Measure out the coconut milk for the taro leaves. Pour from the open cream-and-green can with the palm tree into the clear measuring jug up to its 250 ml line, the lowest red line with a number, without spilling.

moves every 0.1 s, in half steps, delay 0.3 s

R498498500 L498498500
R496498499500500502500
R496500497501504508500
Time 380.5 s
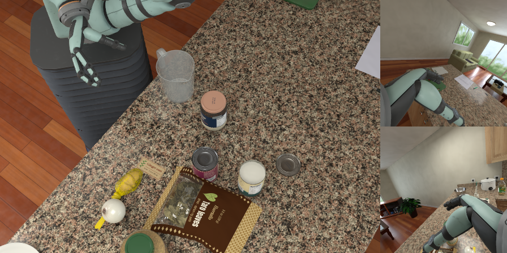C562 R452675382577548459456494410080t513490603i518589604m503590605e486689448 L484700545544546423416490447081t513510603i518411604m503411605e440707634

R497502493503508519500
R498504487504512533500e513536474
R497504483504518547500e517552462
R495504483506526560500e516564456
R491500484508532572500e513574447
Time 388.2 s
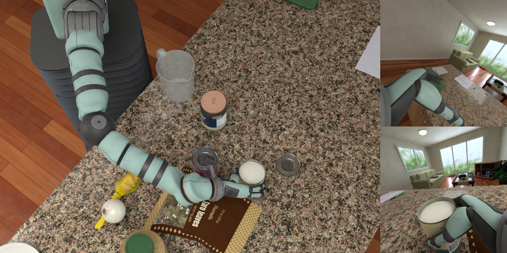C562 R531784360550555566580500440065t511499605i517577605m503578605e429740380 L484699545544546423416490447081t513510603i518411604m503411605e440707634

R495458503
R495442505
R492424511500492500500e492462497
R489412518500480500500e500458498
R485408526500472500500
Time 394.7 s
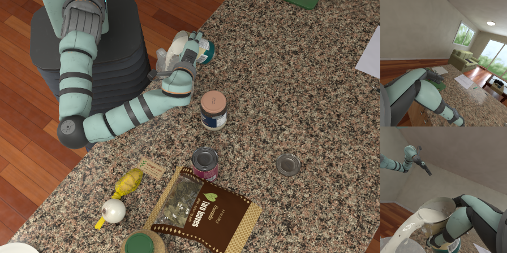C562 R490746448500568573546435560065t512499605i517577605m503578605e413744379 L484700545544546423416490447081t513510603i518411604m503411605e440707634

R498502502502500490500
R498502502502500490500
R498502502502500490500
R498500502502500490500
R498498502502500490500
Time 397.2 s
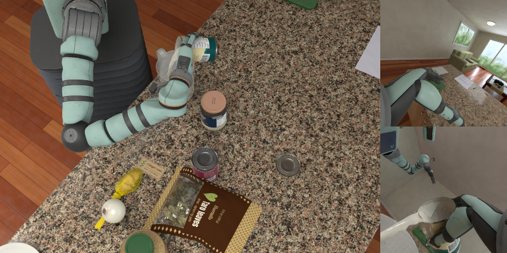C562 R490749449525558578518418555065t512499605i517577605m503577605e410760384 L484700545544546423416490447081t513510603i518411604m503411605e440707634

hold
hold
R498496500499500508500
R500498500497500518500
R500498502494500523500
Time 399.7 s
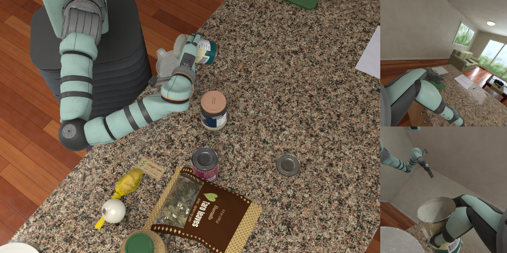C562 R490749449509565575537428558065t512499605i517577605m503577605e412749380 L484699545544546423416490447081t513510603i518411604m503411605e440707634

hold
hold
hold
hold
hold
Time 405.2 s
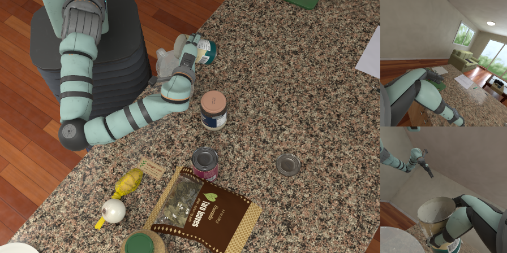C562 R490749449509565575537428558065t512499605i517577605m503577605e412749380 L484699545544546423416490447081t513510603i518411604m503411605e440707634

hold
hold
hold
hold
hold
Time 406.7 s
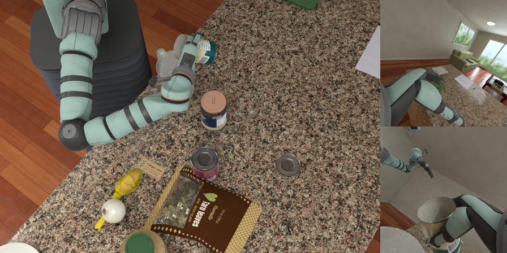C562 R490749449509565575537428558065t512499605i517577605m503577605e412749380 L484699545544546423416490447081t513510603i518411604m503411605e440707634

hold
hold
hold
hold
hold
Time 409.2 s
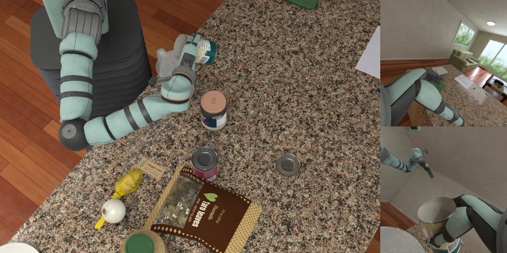C562 R490749449509565575537428558065t512499605i517577605m503577605e412749380 L484699545544546423416490447081t513510603i518411604m503411605e440707634

hold
hold
hold
hold
hold
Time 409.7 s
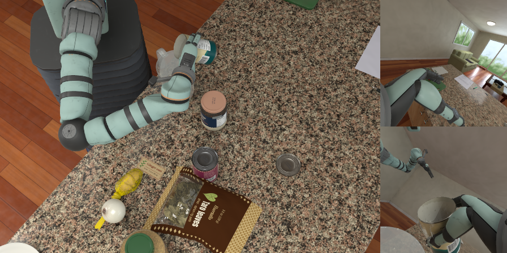C562 R490749449509565575537428558065t512499605i517577605m503577605e412749380 L484699545544546423416490447081t513510603i518411604m503411605e440707634

hold
hold
hold
hold
hold
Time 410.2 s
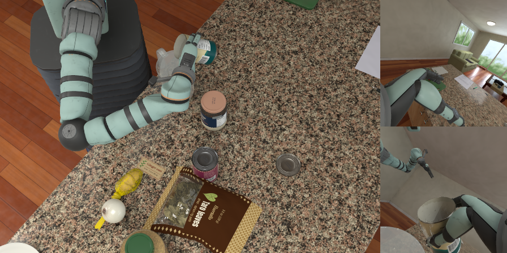C562 R490749449509565575537428558065t512499605i517577605m503577605e412749380 L484699545544546423416490447081t513510603i518411604m503411605e440707634

hold
hold
hold
hold
hold
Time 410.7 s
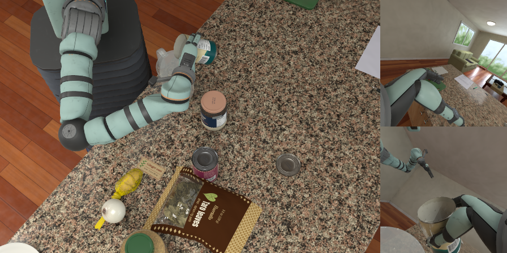C562 R490749449509565575537428558065t512499605i517577605m503577605e412749380 L484699545544546423416490447081t513510603i518411604m503411605e440707634

hold
hold
hold
hold
hold
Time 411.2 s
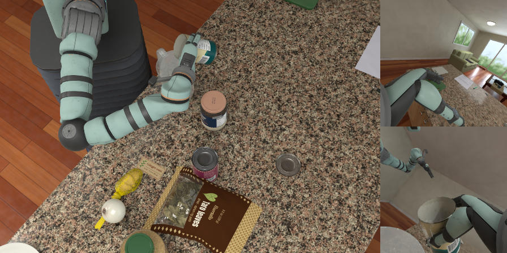C562 R490749449509565575537428558065t512499605i517577605m503577605e412749380 L484699545544546423416490447081t513510603i518411604m503411605e440707634

hold
hold
hold
hold
hold
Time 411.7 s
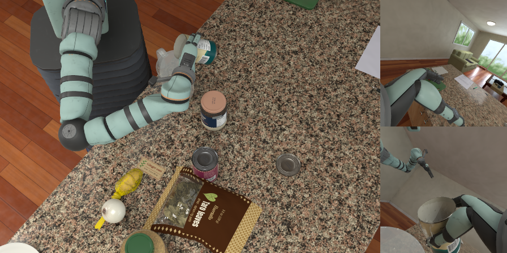C562 R490749449509565575537428558065t512499605i517577605m503577605e412749380 L484699545544546423416490447081t513510603i518411604m503411605e440707634

R496492501499500504500
R496484501496500511500
R496476499494500521500
R496468499493502527500
R498468502495502532500
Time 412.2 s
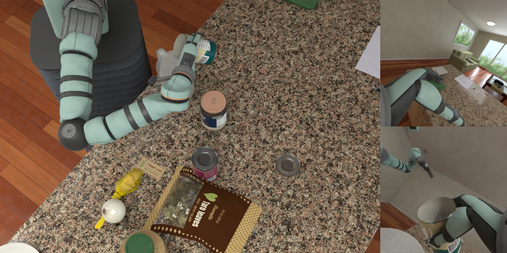C562 R490748448506567574540430559065t512499605i517577605m503577605e412747380 L484699545544546423416490447081t513510603i518411604m503411605e440707634

R499474504494500534500
R499482504492500535500
R498488502492500535500
R498490500494500534500
R501492492495502532500
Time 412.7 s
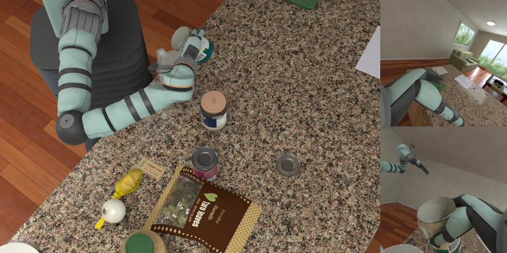C562 R489741448482570570562453563065t512499605i517577605m503578605e416732377 L484700545544546423416490447081t513510603i518411604m503411605e440707634

R517486458499510520500
R533478425501518508500
R540478410503522507500
R540480408503524507500
R542484408503526505500
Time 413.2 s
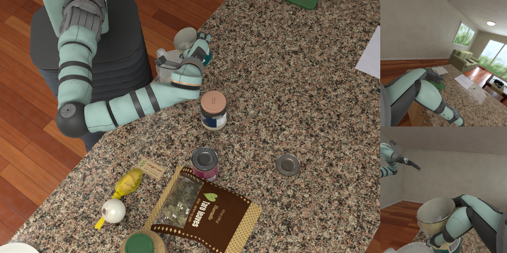C562 R493738439474566570574467559065t512499605i517577605m503578605e418725378 L484700545544546423416490447081t513510603i518411604m503411605e440707634

R542488408503528505500
R540492410503532507500
R540496410503534509500
R538500411505534509500
R537504417505534509500
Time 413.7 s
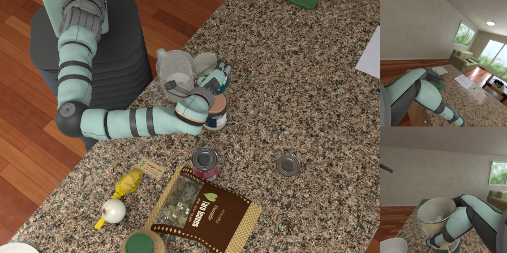C562 R506735413488562578589471536065t512499605i517577605m503578605e419723378 L484700545544546423416490447081t513510603i518411604m503411605e440707634

R536508421503534507500
R533514427503536507500
R530520430503536509500
R528524434503536509500
R525530437505536509500t504535496
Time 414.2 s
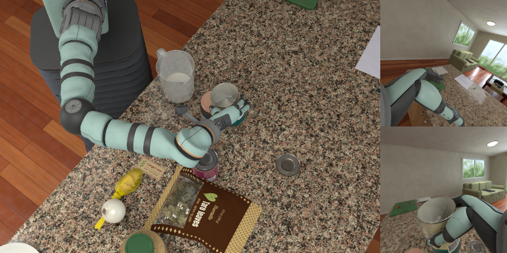C562 R517738390509558581598479505065t512499605i517577605m503578605e423721378 L484700545544546423416490447081t513510603i518411604m503411605e440707634

R524536441505536509500
R524544445503536509500
R521552451503534509500
R518564456503534509500
R517574460503536509500e500538498
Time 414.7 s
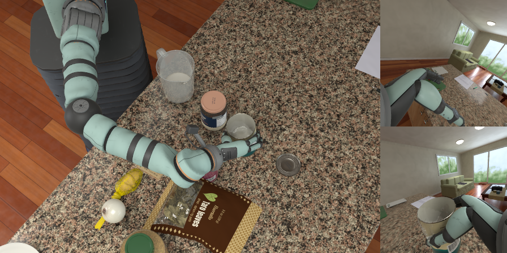C562 R525748372530556577595489471065t513499605i517577605m503577605e425723379 L484699545544546423416490447081t513510603i518411604m503411605e440707634

R514582468505534509500
R508588475503530507500
R505582485501520504500
R501568494500510502500t501535497
R500550500
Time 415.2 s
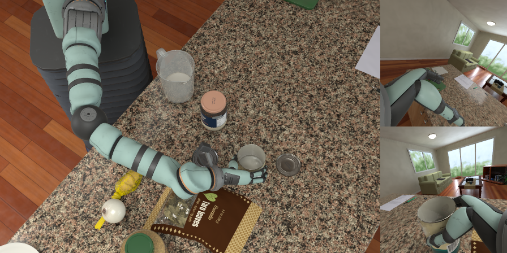C562 R530770361548556568582498443065t513499604i517577605m503577605e426733379 L484699545544546423416490447081t513510603i518411604m503411605e439707634

R498534502
R498520502
R498508502t502527499i500482499m501491499
R496502501t501509501i500494501m500497500
Rt501500500i500501500m500501500
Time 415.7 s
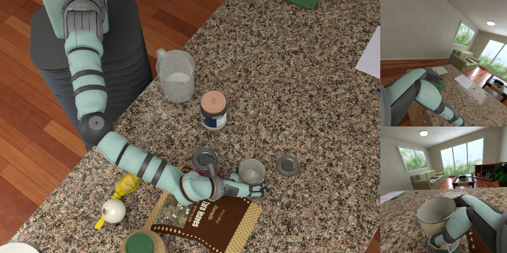C562 R531783360550556566580498440065t512499604i517577605m503578605e429742380 L484699545544546423416490447081t513510603i518411604m503411605e439707634

R497498504t500499500i500501500m500501500
Rt500499500i500501500m500502500
Rt499498500i500502500m500502500
R498496502t500495500i500506500m500506500
Rt500492499i500507500m500510500
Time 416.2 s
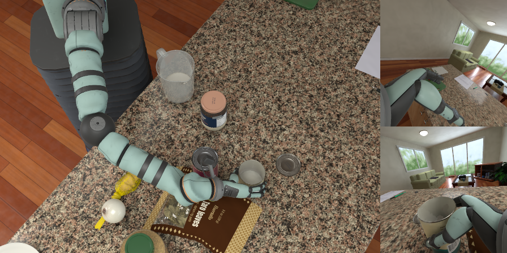C562 R531784360550556566580498440070t512497604i517579605m503580605e429742380 L484699545544546423416490447081t513510603i518411604m503411605e439707634

Rt501494499i500506499m500508500
Ri500504499
Rt500499500
R496496499
hold
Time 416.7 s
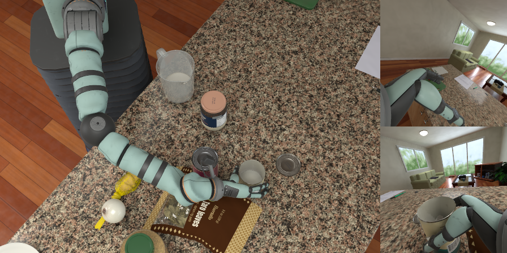C562 R531784360550556566580498440080t513489603i517588605m503589605e429742380 L484699545544546423416490447081t513510603i518411604m503411605e440707634

R496494501
R494490497
R489484492
R481472480
R473460469
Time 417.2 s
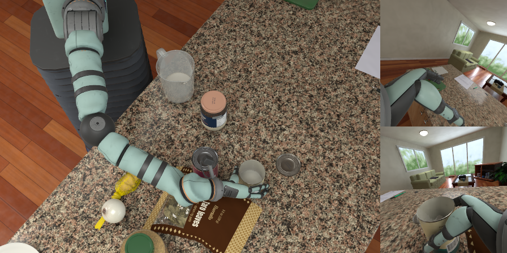C562 R530784359550556566580498440080t513489603i517589604m503589605e429742380 L484699545544546423416490447081t513510603i518411604m503411605e440707634

R466446460
R465436457
R464426459
R468422462
R473426469
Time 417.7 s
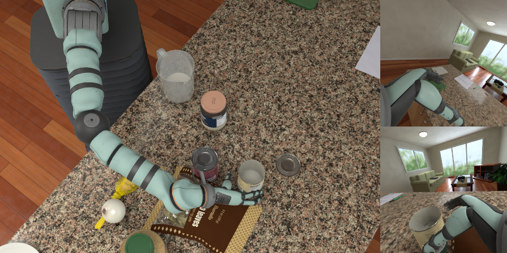C562 R522771349550556565580498440080t513489603i517589604m503589605e426735379 L484699545544546423416490447081t513510603i518411604m503411605e439707634

R478432476
R486448485
R491468494
R494482499
hold
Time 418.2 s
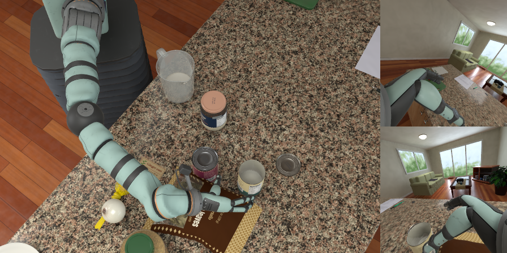C562 R517754341550556565580498440080t513489603i517589604m503589605e426724379 L484699545544546423416490447081t513510603i518411604m503411605e439707634

hold
hold
hold
hold
hold
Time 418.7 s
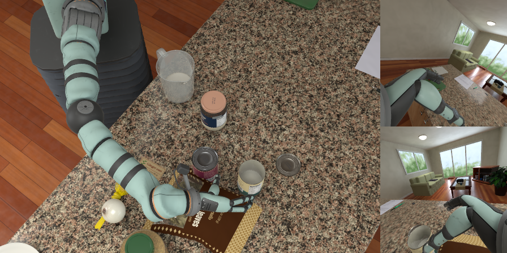C562 R517753341550556566580498440080t513489603i517589604m503589605e426723379 L484699545544546423416490447081t513510603i518411604m503411605e440707634

R496496501
hold
hold
hold
hold
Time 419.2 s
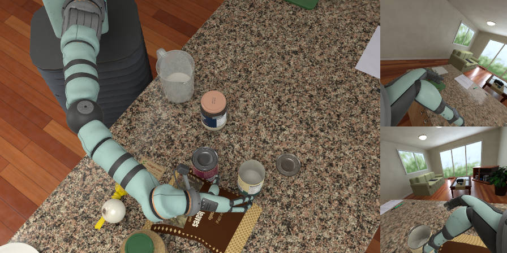C562 R517753341550556566580498440080t513489603i517589604m503589605e426723379 L484699545544546423416490447081t513510603i518411604m503411605e440707634

hold
hold
hold
hold
hold
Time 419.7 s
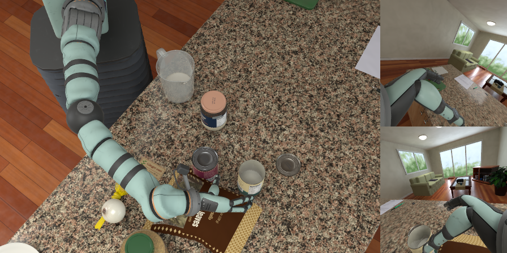C562 R517753341550556566580498440080t513489603i517589604m503589605e426723379 L484699545544546423416490447081t513510603i518411604m503411605e439707634

hold
hold
hold
hold
hold
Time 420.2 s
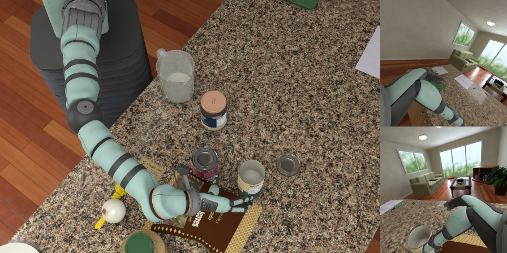C562 R517753341550556566580498440080t513489603i517589604m503589605e426723379 L484699545544546423416490447081t513510603i518411604m503411605e439707634

done
